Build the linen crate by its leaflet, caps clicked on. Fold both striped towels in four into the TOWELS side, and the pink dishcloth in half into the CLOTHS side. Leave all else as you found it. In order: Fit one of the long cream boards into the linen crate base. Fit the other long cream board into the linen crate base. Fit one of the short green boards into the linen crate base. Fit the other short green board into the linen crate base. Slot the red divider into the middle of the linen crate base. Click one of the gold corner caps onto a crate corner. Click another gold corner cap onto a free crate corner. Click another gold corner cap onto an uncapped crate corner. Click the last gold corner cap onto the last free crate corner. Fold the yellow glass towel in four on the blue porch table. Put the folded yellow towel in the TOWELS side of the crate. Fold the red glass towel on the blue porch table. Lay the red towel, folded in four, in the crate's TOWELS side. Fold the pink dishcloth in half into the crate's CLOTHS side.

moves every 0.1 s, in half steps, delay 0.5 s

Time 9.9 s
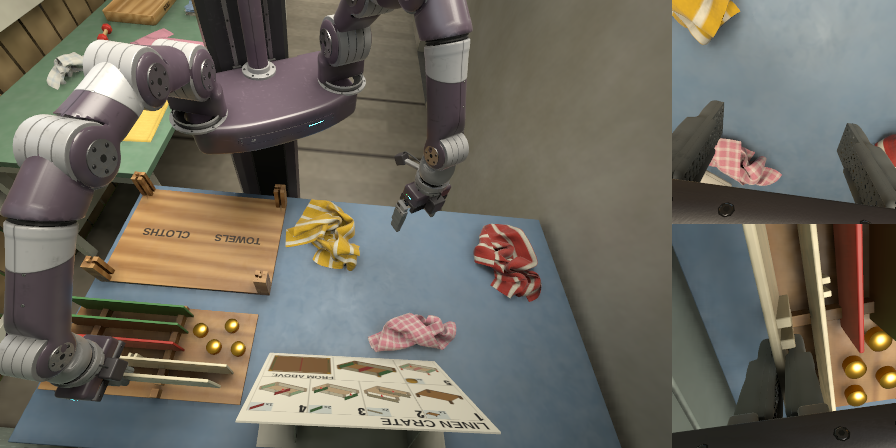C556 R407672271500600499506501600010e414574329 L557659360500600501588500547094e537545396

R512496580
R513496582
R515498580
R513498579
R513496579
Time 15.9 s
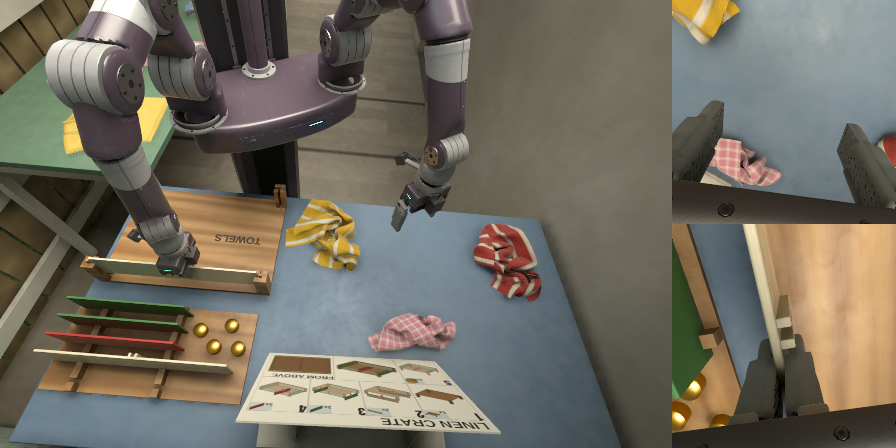C556 R415693334493600500505500600010e420568350 L557659360500600500588500547094e537545396

R500508503
R500508503
R500508503
R500508503
R500506503
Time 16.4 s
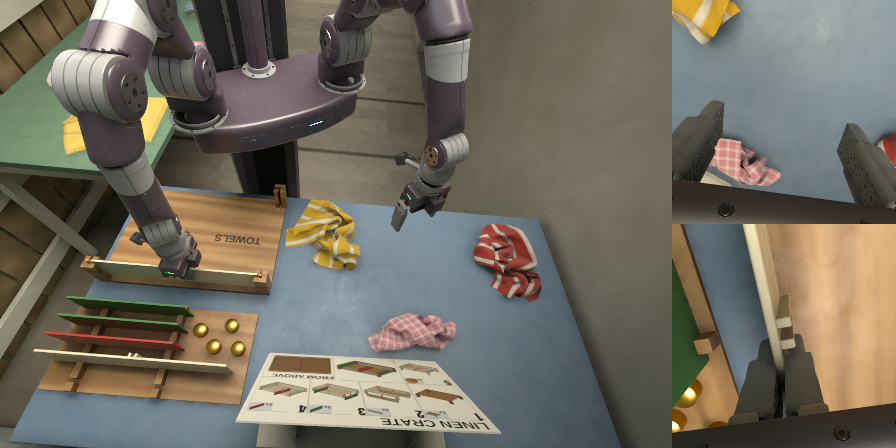C556 R415696334493600500505500600010e420571350 L557659361500600500588500547094e537545396

hold
R500498503
hold
hold
hold
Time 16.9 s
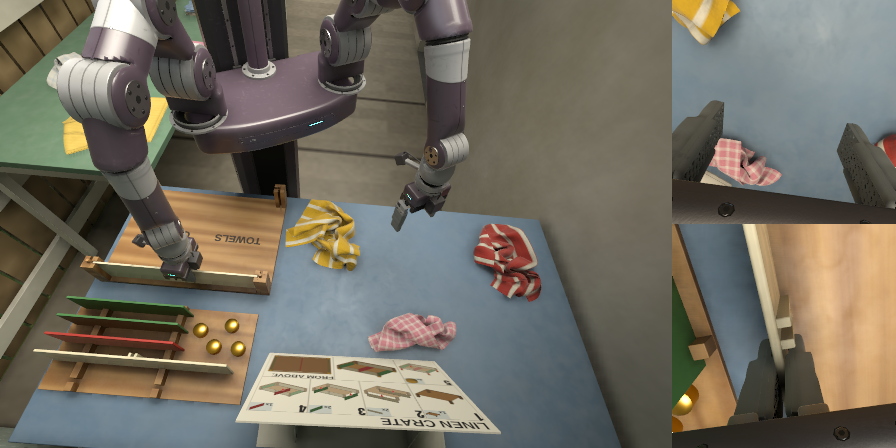C556 R415698334493600500505500600010e420573350 L557659361500600500588500547094e537545396

hold
hold
R500498503500500500515
hold
hold
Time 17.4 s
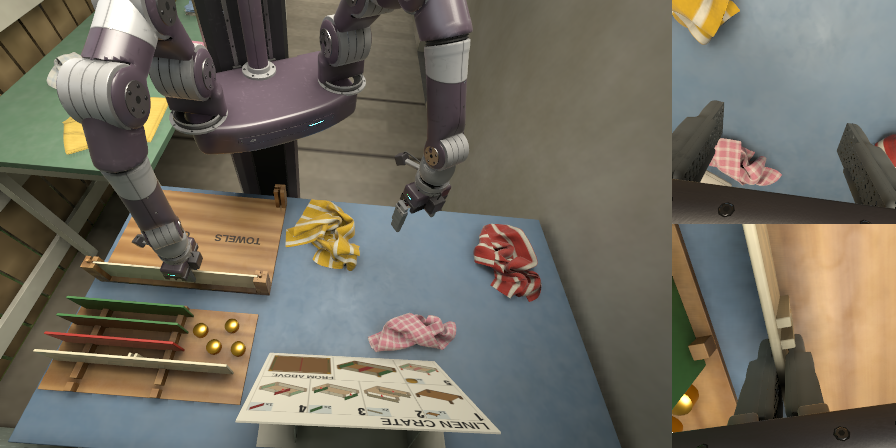C556 R415698334493600500505500600010e420573350 L557659360500600500588500547094e537545396

hold
hold
hold
hold
hold
R501478502
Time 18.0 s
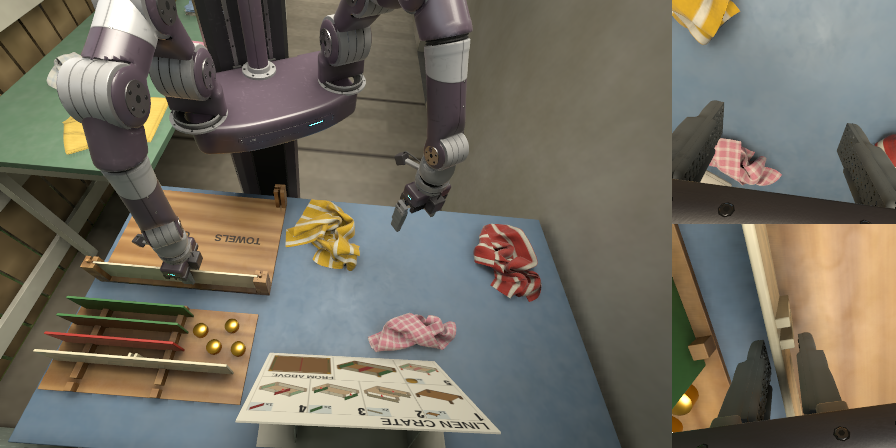C556 R415698334493600500505500600025e420573350 L557659361500600500588500547094e537545396

R501456502
R502438499
R499428493
R491444468500500497500
R483468441
R477488425502500496500
R475496420
R474496422499502496500
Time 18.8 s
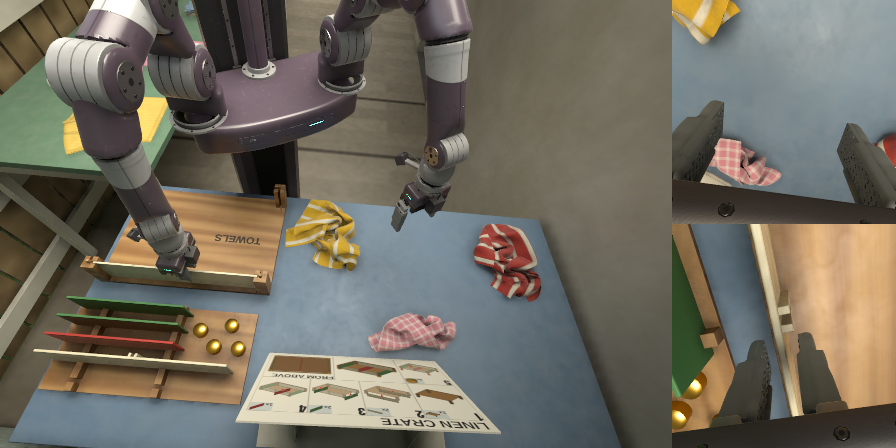C556 R415687333493600500505501600025e420561351 L557659361500600500588500547094e537545396

R475494426
R475494426499500498500
R475496423499500498500
R475496423497500497500
R475498423497500497500
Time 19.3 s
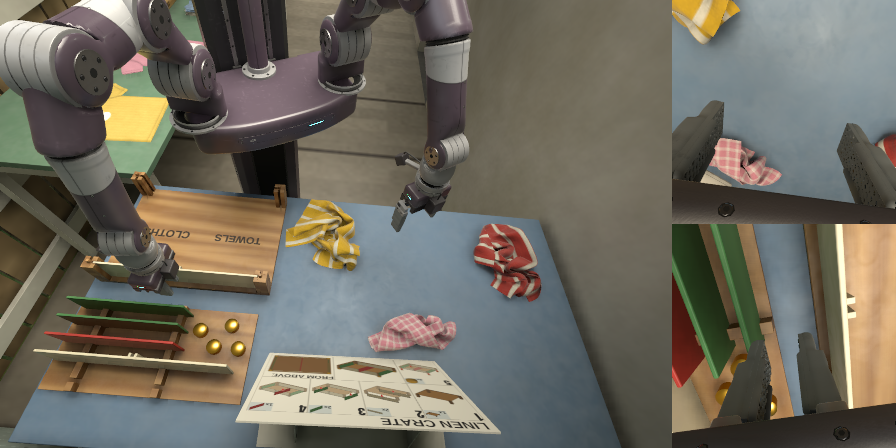C556 R410681315496600501505500600025e415560339 L557659360500600500588500547094e537545396

R475502426499500498500
R479508433499500498500
R487520461
R495528488
R501518502
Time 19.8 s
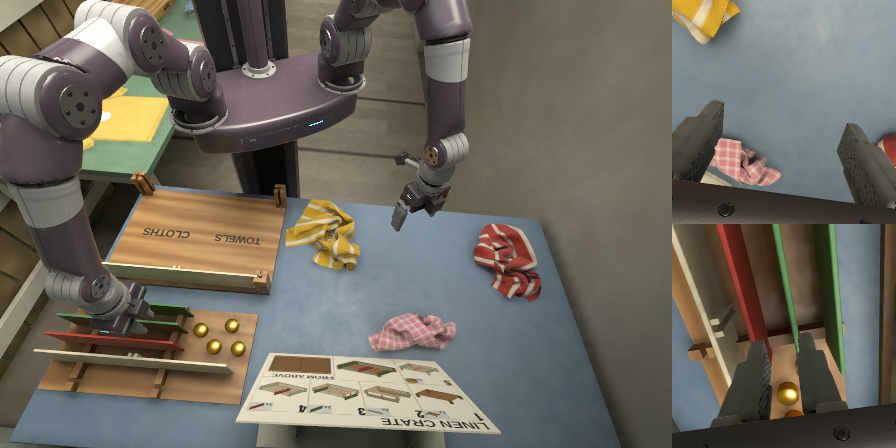C556 R403681293499600500505500600025e410569333 L557659360500600500588500547094e537545396

hold
R500498503
R500498503
R501500502
R501508502
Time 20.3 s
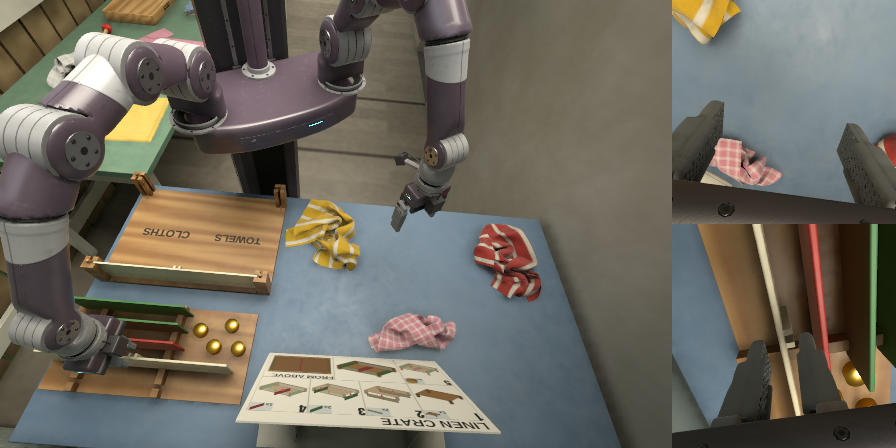C556 R399686281500600500505499600025e409579329 L557659360500600500588500547094e537545396

R500516503
R501526504
R503534503
R501538502
R501536502
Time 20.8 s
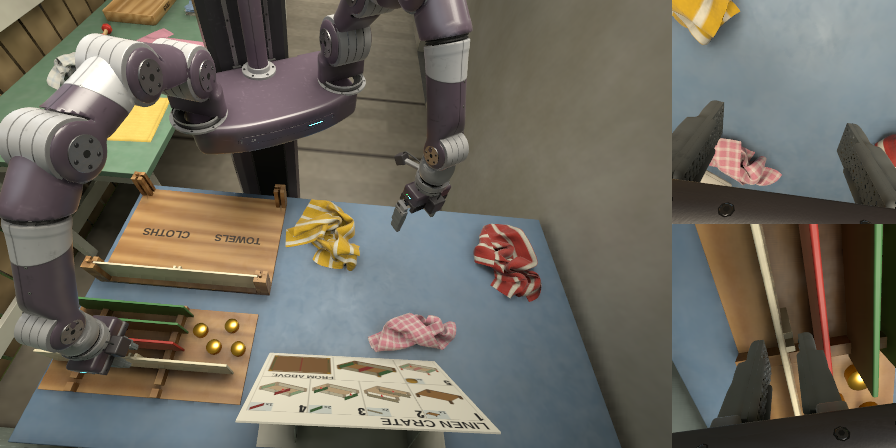C556 R399687281500600500505500600025e409580329 L557659360500600500588500547094e537545396

R501528502
R500516503
R500506503
hold
hold
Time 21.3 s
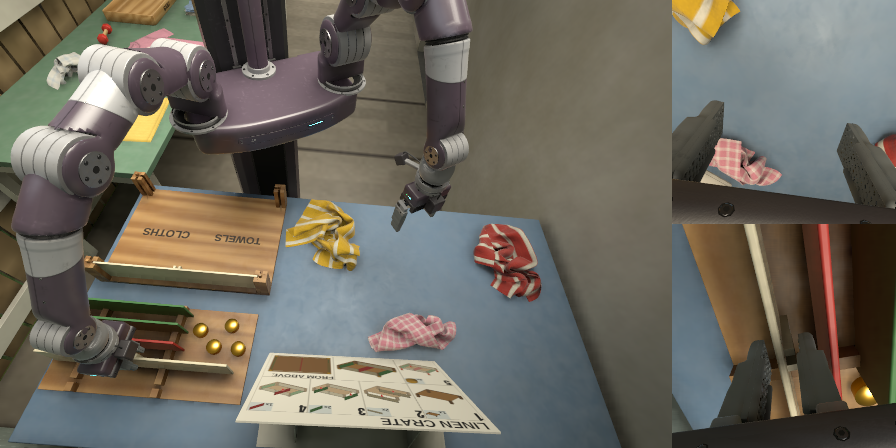C556 R399696281500600500505500600025e408589327 L557659360500600500588500547094e537545396

R503498503500500500475
hold
hold
hold
hold
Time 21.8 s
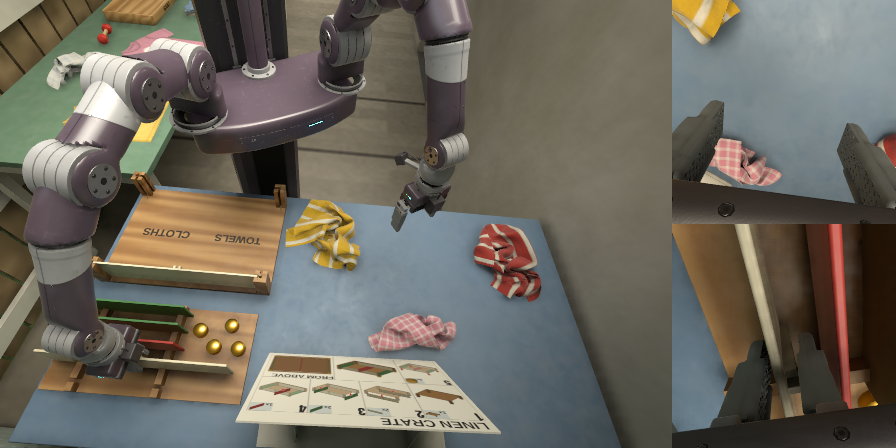C556 R399700281500600500505500600025e408591327 L557659360500600500588500547094e537545396

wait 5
R500480503
R500458503
R500436503
R500424503
R498420501
R500420500502502499500
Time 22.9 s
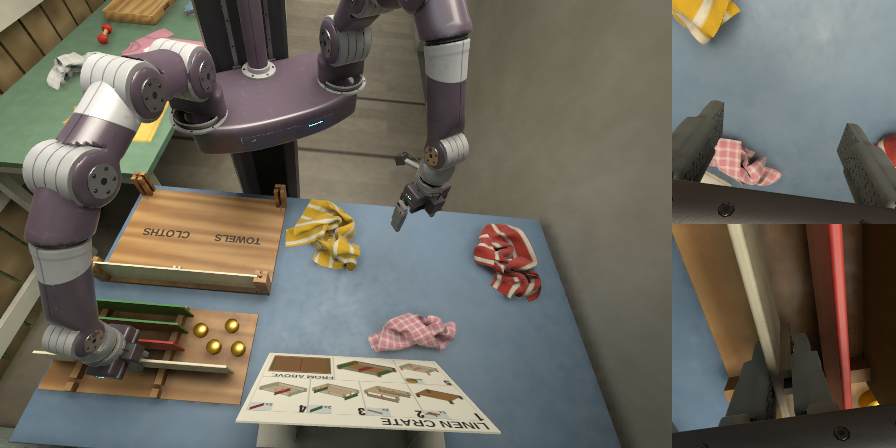C556 R399699281500600500506500600017e408590327 L557659360500600500588500547094e537545396

R501422504502508499500
R499428511500514500500
R502448530500522500500
R504470547500530500500
R505484551500534500500
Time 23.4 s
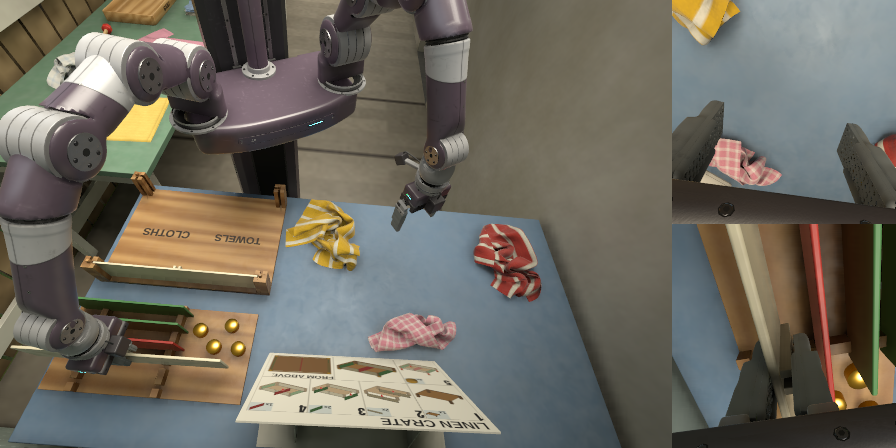C556 R399681281500600500505500600017e409574330 L557659361500600500588500547094e537545396

R507492547500534500500
R506496546501534502500
R504496544503532500500
R503494537502532499500
R502496530500532500500
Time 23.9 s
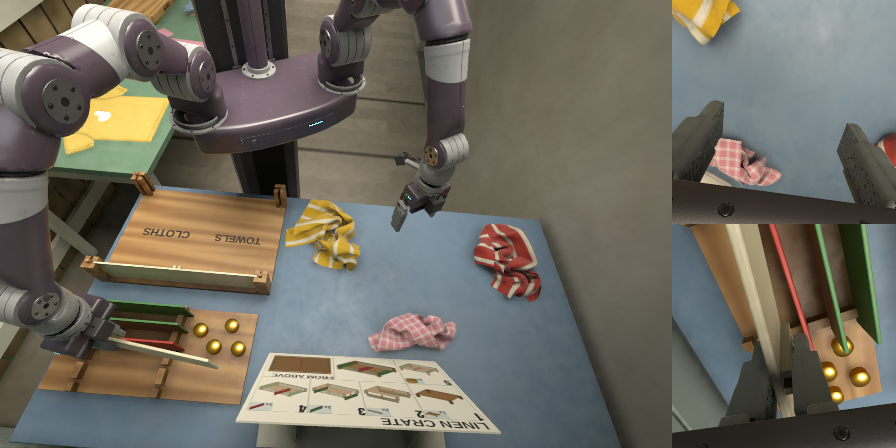C556 R400668288500600499526501597017e409560336 L557659361500600500588500547094e537545396

R504496526500534500500
R504496523500534500500
R501496523500532500500
R501496523500532500500
R503496524500532500500
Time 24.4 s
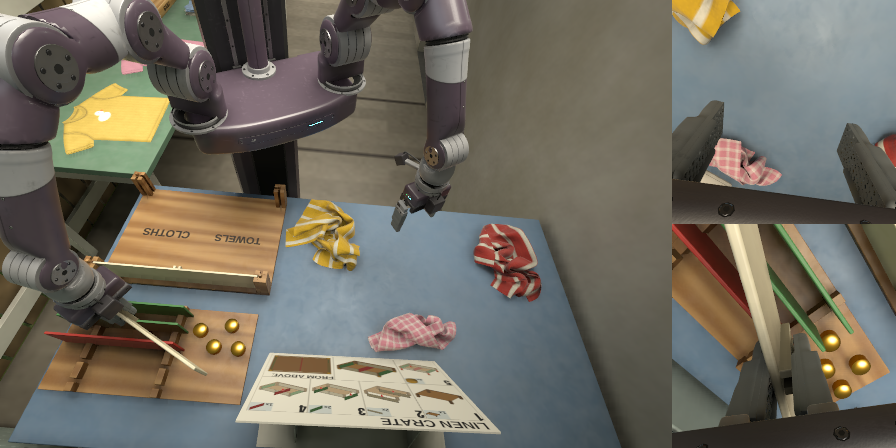C556 R401667299501600500556500583017e410555341 L557659360500600500588500547094e537545396

R501496523501532502500
R502496520501534502500
R502498520500534500500
R503498519500532500500
R502496517500532500500
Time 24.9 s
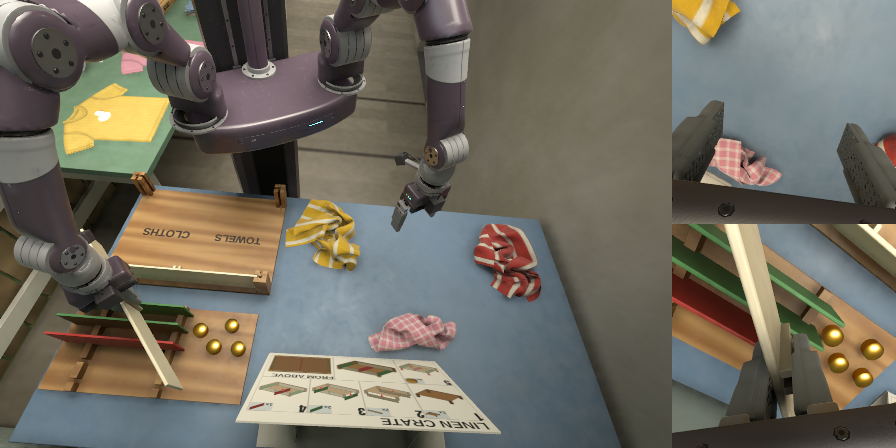C556 R401667305501600500579500561017e410552343 L557659360500600500588500547094e537545396

R502498517500534500500
R502498514500532500500
R501496510500518500500
hold
hold
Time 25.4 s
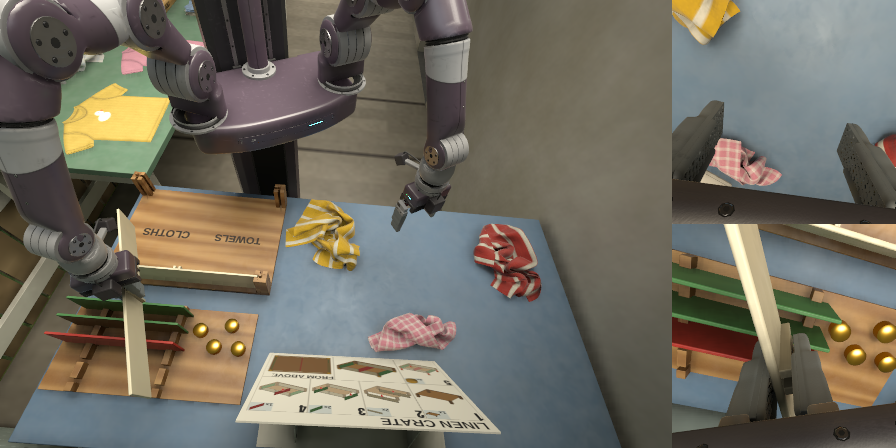C556 R402667310500600500595500532017e410550345 L557659360500600500588500547094e537545396

hold
R501498507500514500500
R502498514500530500500
R502496517500534500500
R502496517500534500500
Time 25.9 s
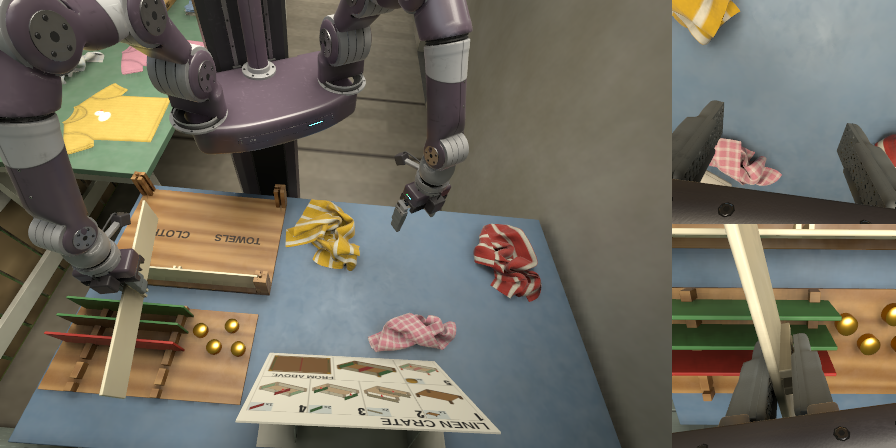C556 R402667312500600500599500514017e410550346 L557659360500600500588500547094e537545396

R502498517500532500500
R499498517500532500500
R499496517500532500500
R499496517500534500500
R498496515500534500500
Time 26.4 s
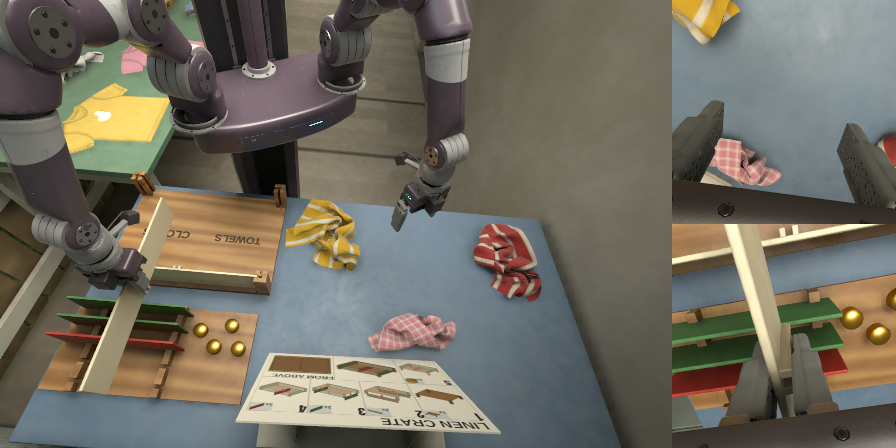C556 R402667315501600500599499489017e410549347 L557659361500600500588500547094e537545396

R499498517500532500500
R499498517501532502500
R499498517501532502500
R498498515500532500500
R498496515500534500500
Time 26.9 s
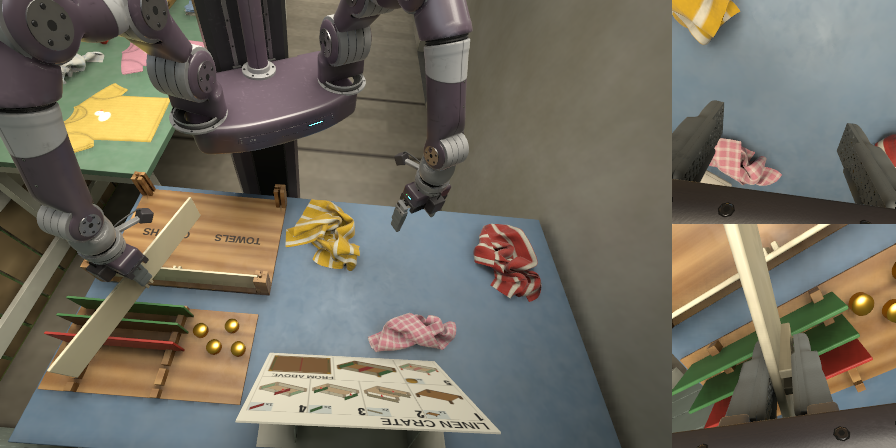C556 R401667319501600500591499458017e409548349 L557659360500600500588500547094e537545396

R498496515500534500500
R496498517500532500500
R497498518500532500500
R497498518500532500500
R496496517500534500500
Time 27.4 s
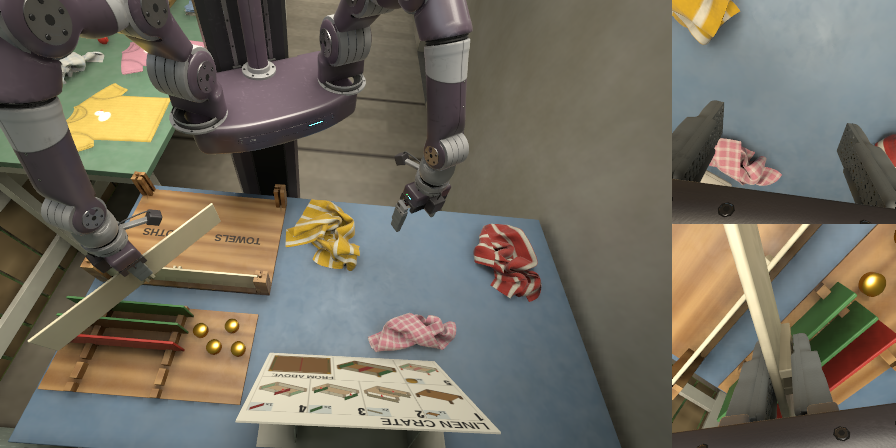C556 R401667323501600500573500431017e408547350 L557659360500600500588500547094e537545396

R496496517500534500500
R497498518501532502500
R496498517501532502500
R496498517500534500500
R496498517500534500500
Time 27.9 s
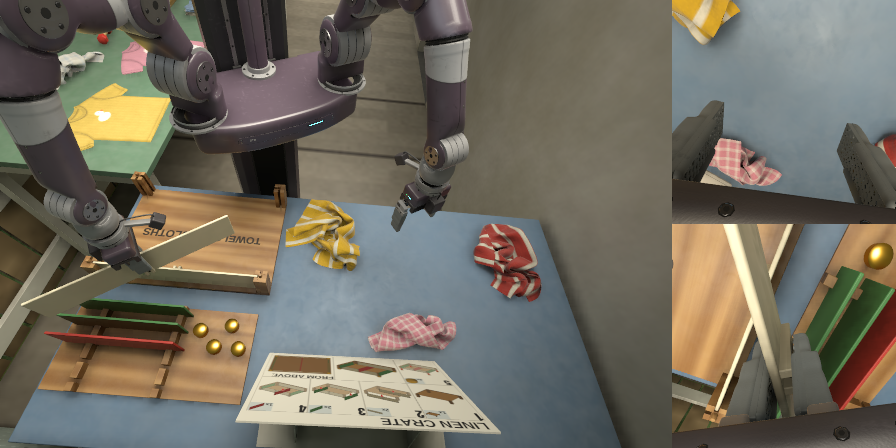C556 R400667327501600500547500412017e407546352 L557659360500600500588500547094e537545396

R496496517498532501500
R498496515498530501500
R499498514500526500500
R499498511500518500500
R498498507500508500500
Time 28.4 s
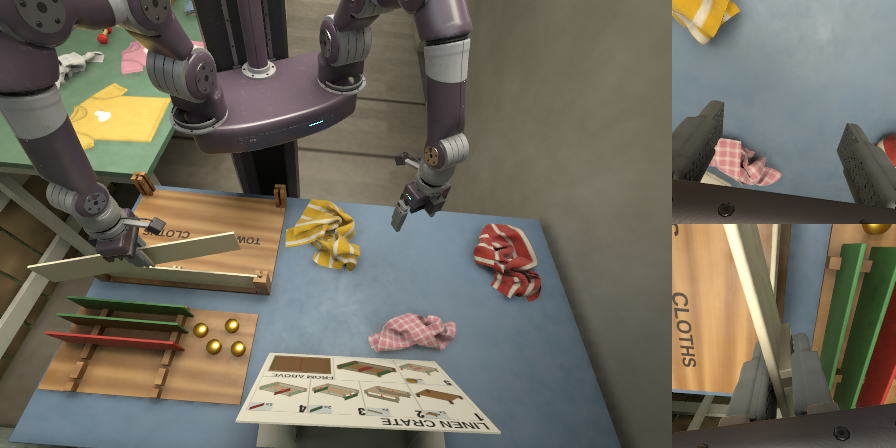C556 R398667331501600500515500401017e406545354 L557659360500600500588500547094e537545396

hold
hold
R501496502
B499501500
B494506500
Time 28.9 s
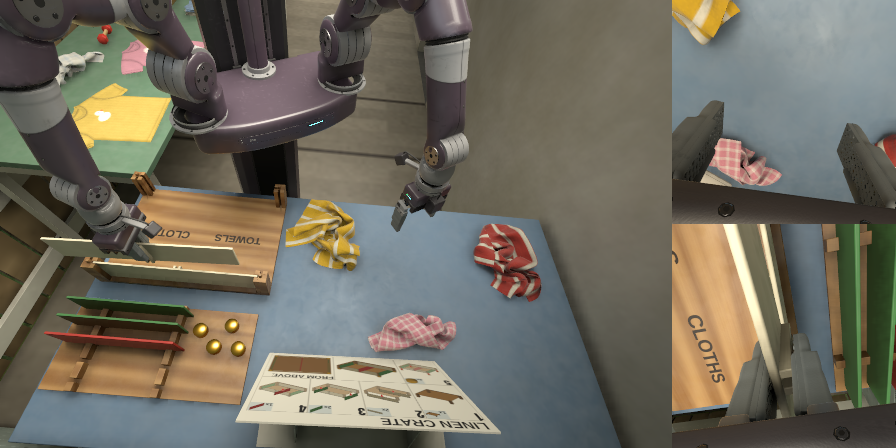C556 R398667334500600500495500400017e406544355 L557659360500600500588500547094e537545396

B486516500
B476527500
B468535501
B463540501
B462541501
B464539500
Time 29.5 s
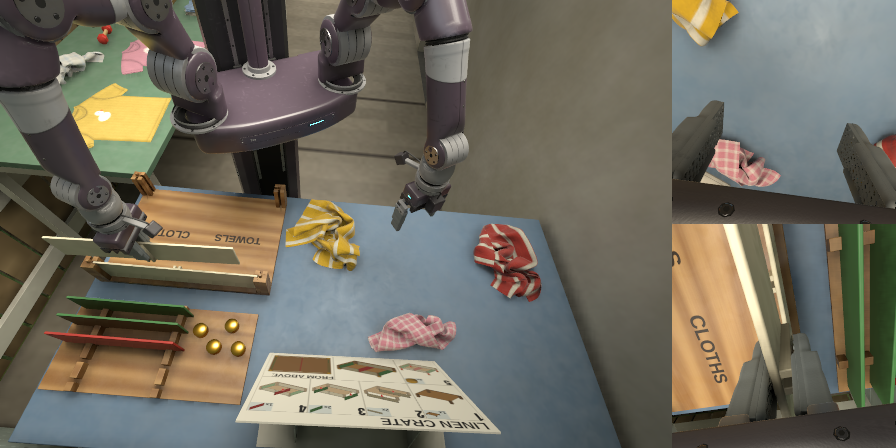C556 R399668336501600500495501400017e407544359 L558659363500600501588499547094e538545400

B469534500
B477525500
B487515501
hold
hold
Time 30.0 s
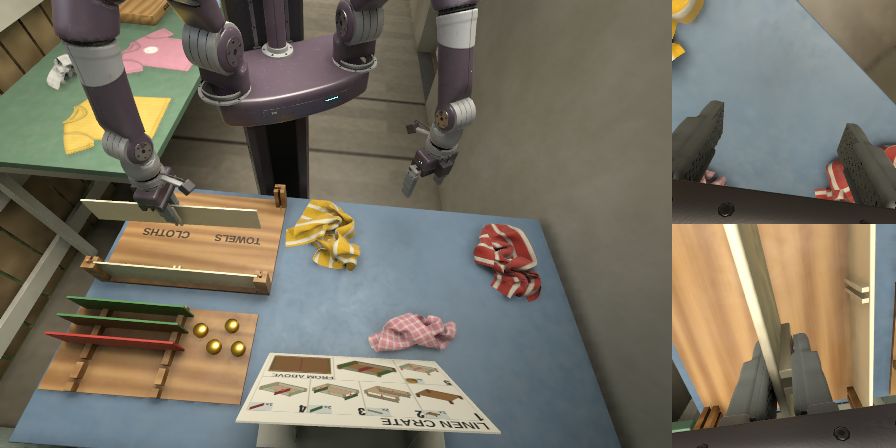C556 R409667366500600499495499400017e417544386 L568658393500600500588500548094e548545427

hold
hold
hold
hold
hold
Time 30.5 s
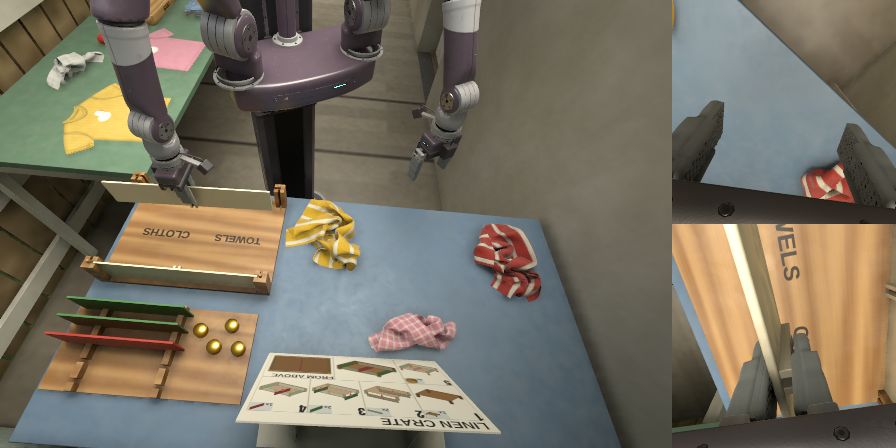C556 R413667374500600500495500400017e420544395 L572659402500600500588500548094e551545436

hold
hold
R499498517
R500498537
R499498554
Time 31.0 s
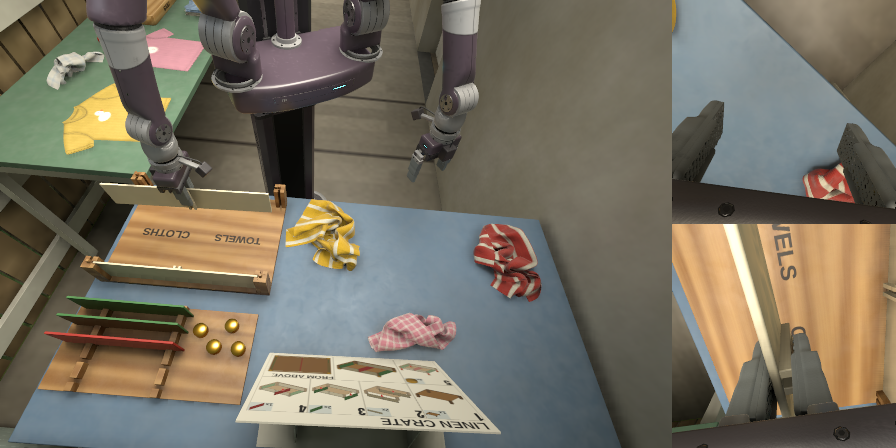C556 R413667374500600500495500400017e420544395 L572659402500600500588500548094e551545436

R499498565
R498498568
R500500567
R500500567
R498502568
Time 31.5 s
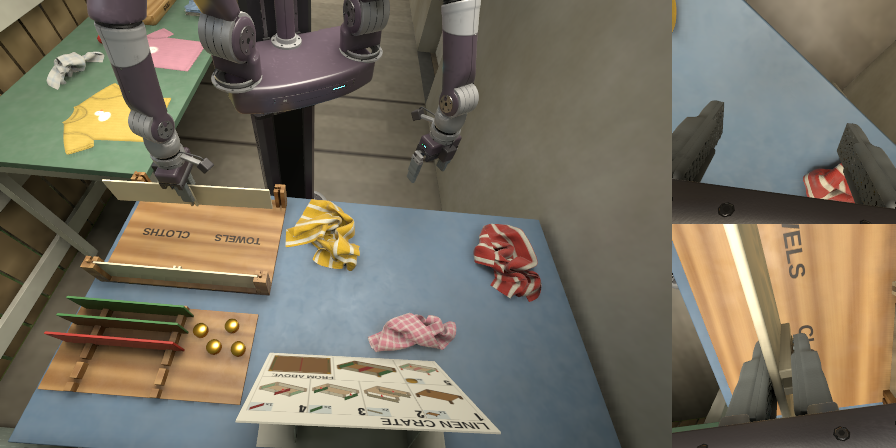C556 R412667380500600500495500400017e419543398 L572659401500600500588500548094e551545436

R499506565502502499500e473504515
R502512557e466512501 Le500498500
R502520536
R501524513
R500514503
